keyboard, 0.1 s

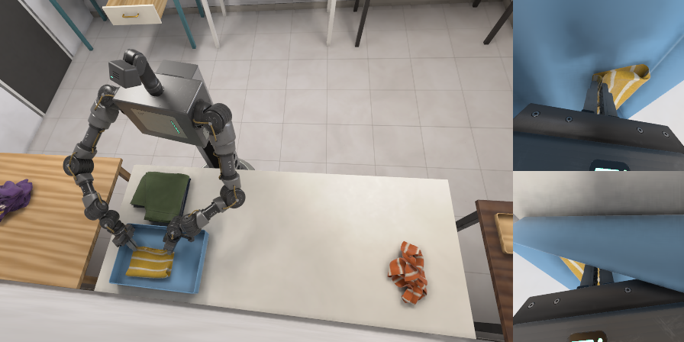R -815 1441 275, 31 80 -52, 12 51 85, 5. L -623 1441 254, -43 80 -41, -12 -50 -86, 6. Base. Camera 2270, -11 90 43, 99 12 0

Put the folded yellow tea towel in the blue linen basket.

R> r1 s1 z10 L> r1 s2 z9
